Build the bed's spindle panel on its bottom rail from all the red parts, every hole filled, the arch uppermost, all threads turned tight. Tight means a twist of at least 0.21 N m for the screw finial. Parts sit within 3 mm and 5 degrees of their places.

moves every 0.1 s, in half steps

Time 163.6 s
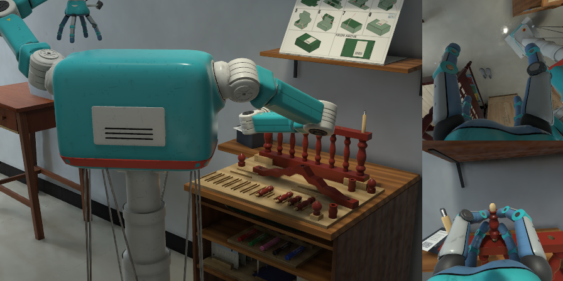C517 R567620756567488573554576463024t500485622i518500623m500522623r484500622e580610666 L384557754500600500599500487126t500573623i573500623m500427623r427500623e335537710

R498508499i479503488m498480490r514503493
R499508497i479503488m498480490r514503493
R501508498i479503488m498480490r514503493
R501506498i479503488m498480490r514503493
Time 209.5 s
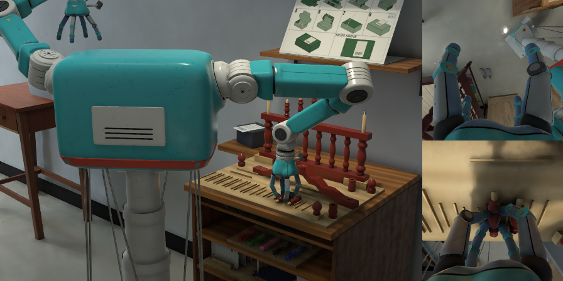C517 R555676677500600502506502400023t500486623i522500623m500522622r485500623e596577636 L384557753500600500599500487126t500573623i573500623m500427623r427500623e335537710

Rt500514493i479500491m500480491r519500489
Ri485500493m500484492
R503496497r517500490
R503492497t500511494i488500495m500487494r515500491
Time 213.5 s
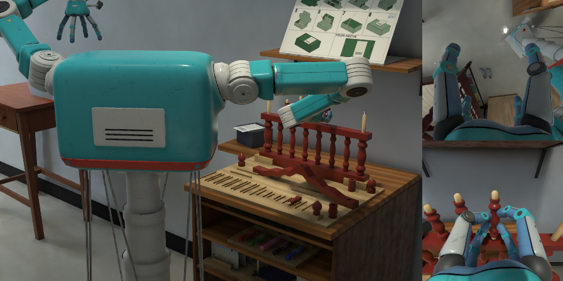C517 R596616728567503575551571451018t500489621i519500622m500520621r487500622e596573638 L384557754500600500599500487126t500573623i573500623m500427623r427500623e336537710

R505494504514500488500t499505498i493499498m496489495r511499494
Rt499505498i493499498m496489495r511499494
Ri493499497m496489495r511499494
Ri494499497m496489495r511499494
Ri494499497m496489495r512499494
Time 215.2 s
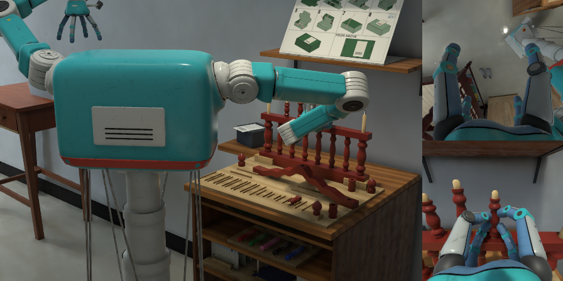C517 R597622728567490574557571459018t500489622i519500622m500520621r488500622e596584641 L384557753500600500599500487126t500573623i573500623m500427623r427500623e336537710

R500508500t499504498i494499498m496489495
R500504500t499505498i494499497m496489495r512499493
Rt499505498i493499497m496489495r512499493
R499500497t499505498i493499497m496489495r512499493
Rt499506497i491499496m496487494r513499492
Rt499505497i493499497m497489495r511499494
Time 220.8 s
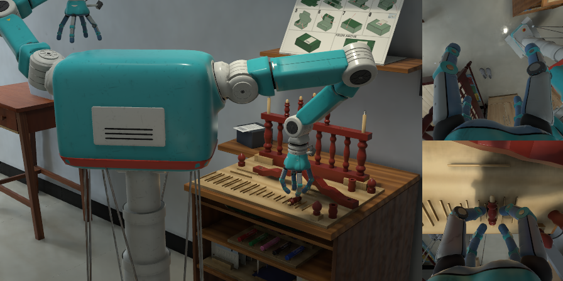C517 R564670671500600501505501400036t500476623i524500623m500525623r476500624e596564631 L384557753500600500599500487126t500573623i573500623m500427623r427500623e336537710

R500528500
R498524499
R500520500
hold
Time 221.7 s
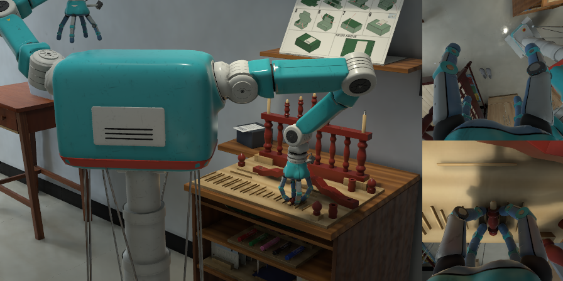C517 R564676671500600502505502400033t500477623i523500623m500524623r477500623e596570632 L384557753500600500599500487126t500573623i573500623m500427623r427500623e335537710

Ri495500500m500495500r504500501
Rt500505500i495500500m500500499r505500500
Rt500505500i495500500m500500499r505500500
Rt500503500i499500500r505500500
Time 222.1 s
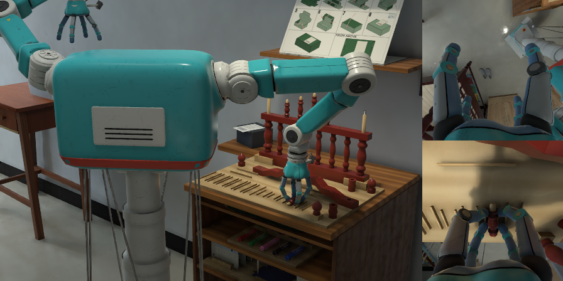C517 R564676671500600502505502400029t500482623i520500624m500524623r480500623e596569632 L384557753500600500599500487126t500573623i573500623m500427623r427500623e335537710

Rt500499500i500500499r505500500
Rt500505497i491500496m500492497r506500497
Rt500510495i483500492m500484494r513500493
Rt500515493i477500489m500480491r519500490
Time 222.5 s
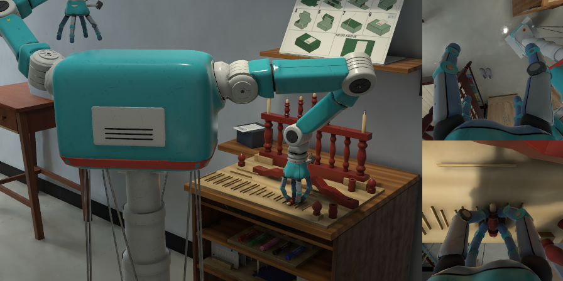C517 R564676671500600502505502400024t500483622i519500623m500520622r482500622e596570632 L384557753500600500599500487126t500573623i573500623m500427623r427500623e335537710

R501500498m500483492
R501496498t500513494
R501492498i479500489
R501484498i481500490m500483492
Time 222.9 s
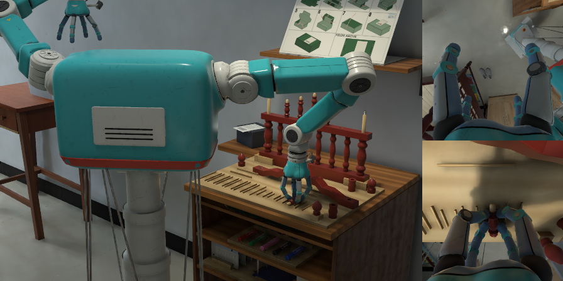C517 R564676671500600502505502400023t500484623i517500623m500520622r483500622e596569632 L384557753500600500599500487126t500573623i573500623m500427623r427500623e336537710

R500474500
R498460499
R500450500
R500450500
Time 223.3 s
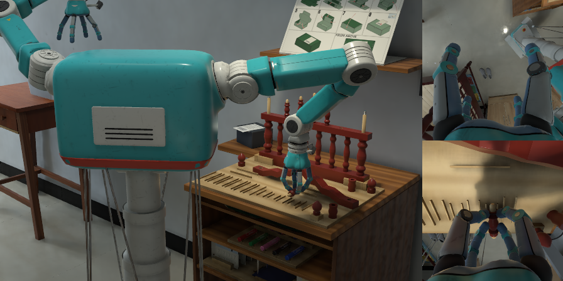C517 R564667671500600502505502400023t500484623i517500623m500520622r483500622e595562631 L384557753500600500599500487126t500573623i573500623m500427623r427500623e336537710

R501458498
R501476498
R498490499
hold
hold
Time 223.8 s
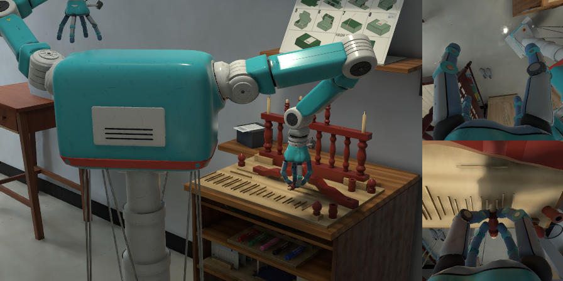C517 R564663671500600502505502400023t500484623i517500623m500520622r484500622e594557630 L384557753500600500599500487126t500573623i573500623m500427623r427500623e336537710

R511488509506500496500
R521476522511500489500
R529464534518500484500
R538458544523500481500
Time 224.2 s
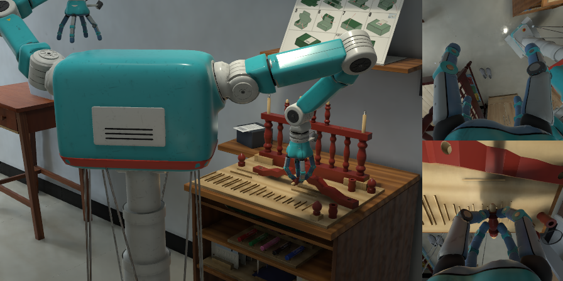C517 R567660674505600507506507400023t500484623i517500623m500520622r484500622e593553629 L384557753500600500599500487126t500573623i573500623m500427623r427500623e336537710

R543452548526500478500
R544450551527502477500
R545450549527502477500m501483492r516499492
R545452549527500477500
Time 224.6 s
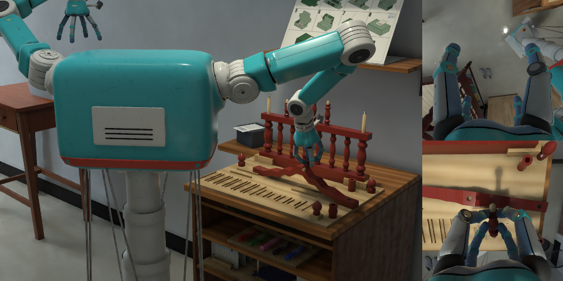C517 R578648687523593528508527404023t500484623i517500623m500520622r484500622e591547627 L384557753500600500599500487126t500573623i573500623m500427623r427500623e336537710

R544452546527500477500
R542454546527500477500
R540454545527502477500
R539456542527502477500i481499490m501483491r516499492
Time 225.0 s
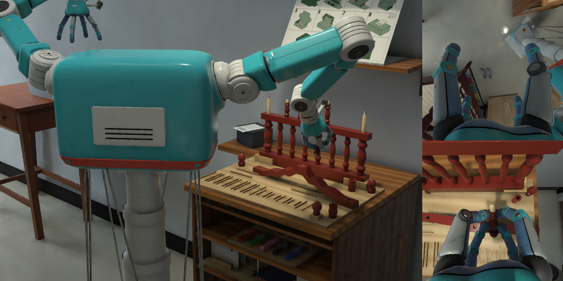C517 R587638697539580546513544411023t500484623i517500623m500520622r484500622e590545626 L384557753500600500599500487126t500573623i573500623m500427623r427500623e336537710

R538458540527500477500i481499490m501483491r516499492
R536460539527500477500i481499490m501483491r516499492
R532462537528500475500i481499490m501483491r516499492
R531462535528500475500i481499490m501483491r516499492
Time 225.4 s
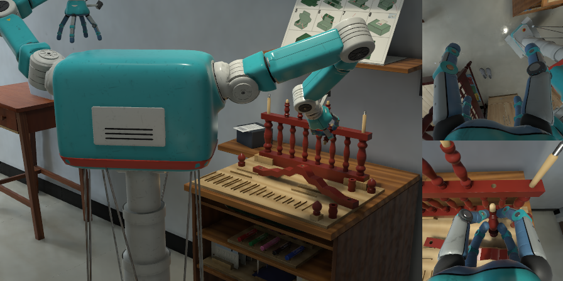C517 R596629707552561560522558422023t500484623i517500623m500520622r484500622e591546627 L384557753500600500599500487126t500573623i573500623m500427623r427500623e336537710

R531464530527502477500i481499490m501483491r516499492
R530466528527502477500t500512493i481499490m501483492r516499492
R526470526527500477500i481499490m501483492r515499492
R522472524527500477500i481499490m501483492r515499492
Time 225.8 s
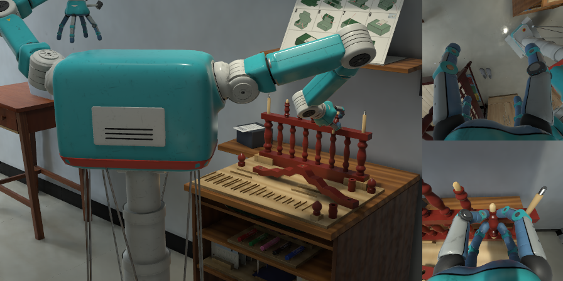C517 R602622713560541568531567432023t500484622i517500623m500520622r484500622e593551629 L384557753500600500599500487126t500573623i573500623m500427623r427500623e336537710

R521474522529500477500i481499490m502483491r515499492
R518478518527500477500i481499490m502482491r516499492
R516486513524502478500i481499490m502482491r516499492
R511492509524502480500i481499490m502482491r515499492
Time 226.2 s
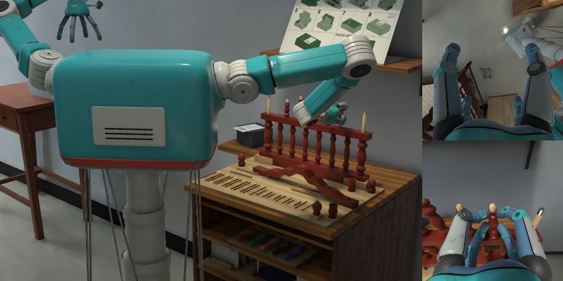C517 R607617718566513574544573448023t500484622i517500623m500520622r484500622e595559631 L384557753500600500599500487126t500573623i573500623m500427623r427500623e335537710

R508494506520500484500i481499490m502482491r515499492
R505496504513500490500i481499490m502482491r515499492
R502496501507500494500i481499490m502482491r515499492
R500498500i481499490m502482491r515499492
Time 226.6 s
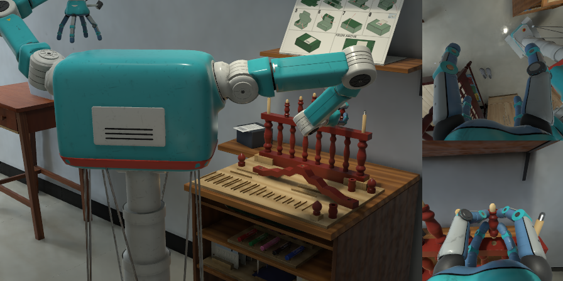C517 R608616719567500575550574456023t500484622i517500623m500520622r484500622e596565633 L384557753500600500599500487126t500573623i573500623m500427623r427500623e336537710

Ri481499490m502482491r515499492
Ri481499490m502482491r515499492
Ri481499490m502482491r515499492
R499502497i481499490m502482491r515499492
R499506497i481499490m502482491r515499492
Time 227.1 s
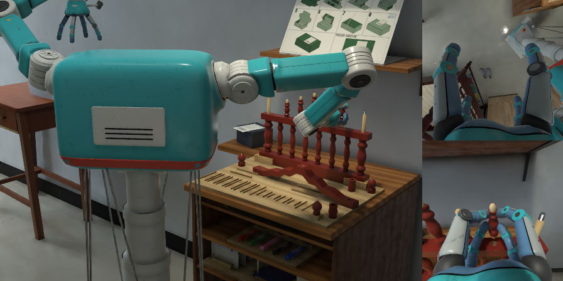C517 R608616719567499575550574456023t500484622i517500623m500520622r484500622e596566633 L384557753500600500599500487126t500573623i573500623m500427623r427500623e336537710

R499508497i481499490m502482491r515499492e501504509
R499508497i481499490m502482491r515499492
R498508499i481499490m502482491r515499492
R499510497499500502500i481499490m502482491r515499492
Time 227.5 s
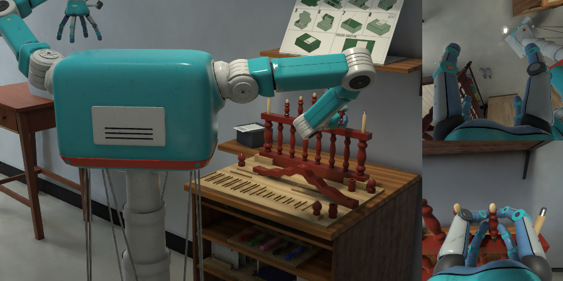C517 R608619719567499575550574456023t500484622i517500623m500520622r484500622e596567634 L384557754500600500599500487126t500573623i573500623m500427623r427500623e335537710

R501510498i481499490m502482491r515499492
R501510498i481499490m502482491r515499492
R498508499i481499490m502482491r515499492
R498508499i481499490m502482491r515499492
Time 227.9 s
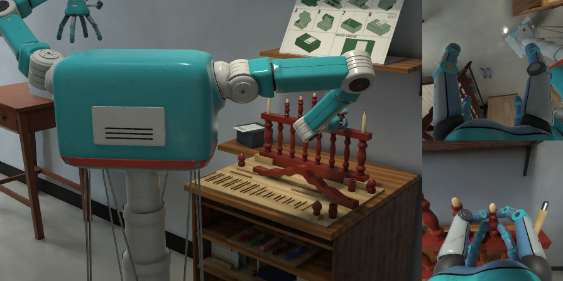C517 R608621719567500575550574456023t500484622i517500623m500520622r484500622e596569634 L384557753500600500599500487126t500573623i573500623m500427623r427500623e335537710

R501508498i481499490m502482491r515499492
R501508498i481499490m502482491r515499492
Ri481499490m502482491r515499492
Ri481499490m502482491r515499492
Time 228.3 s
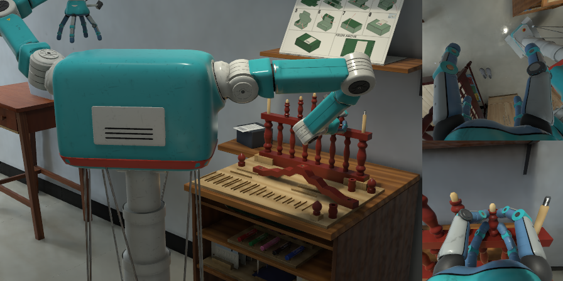C517 R608623719567500575550574456023t500484622i518500623m500520622r483500622e596570635 L384557753500600500599500487126t500573623i573500623m500427623r427500623e335537710

Ri481499490m503482491r515499492
Ri481499490m503482491r515499492
Rt500509496i486499493m502486494r512499495
Rt500503498i495500498m501495498r504500498
Rt500499500i501500500m500501500r499500500
Rt500498500i502500500m500502500r498500500
Rt500498500i502500500m500502500r497500500
Rr498500500
Rm500501500
hold
Rm500498500
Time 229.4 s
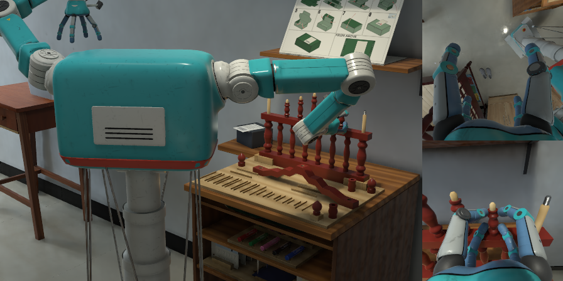C517 R608623719567500575550574456029t500481623i521500623m500523622r480500622e596570635 L384557753500600500599500487126t500573623i573500623m500427623r427500623e335537710

Rm500497500
hold
hold
hold
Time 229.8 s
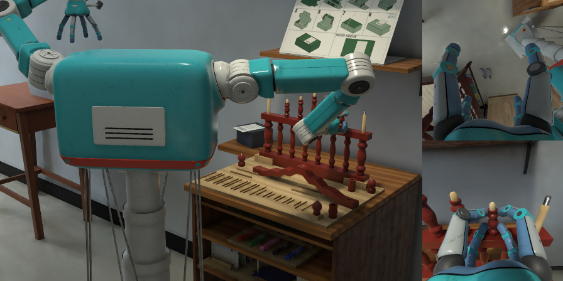C517 R608623719567500575550574456027t500481623i521500623m500521623r480500622e596570635 L384557753500600500599500487126t500573623i573500623m500427623r427500623e335537710

R487492484t500498500i502500500m500500499r498500500
R473488467t500494500i504500500m500503500r496500500
R467494449501504509500t500494500i505500500m500504500r495500500
R470508438502508520500m500504501r496500501
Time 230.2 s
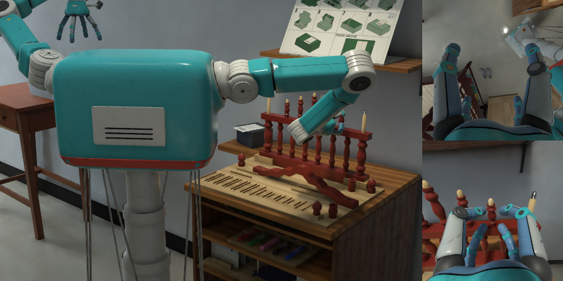C517 R602623711568503573545577455035t500475623i524500623m500524622r477500622e596568633 L384557753500600500599500487126t500573623i573500623m500427623r427500623e335537710

R480524440503510529500
R492538447501512535500
R497542449500514537500r499500500
R497542451501514535500m500501500
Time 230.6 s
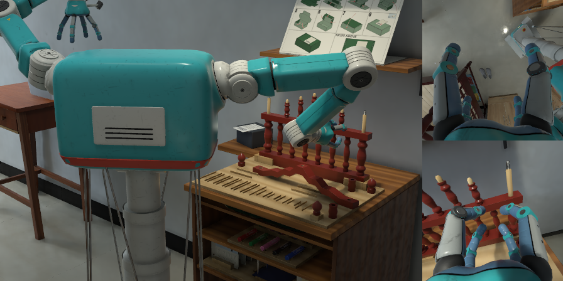C517 R600631699571520567520586453037t500474623i526500623m500525623r475500623e596565630 L384557753500600500599500487126t500573623i573500623m500427623r427500623e335537710

R497540451501512535500
R498540452501512535500
R498540452500512537500
R497542451500512537500
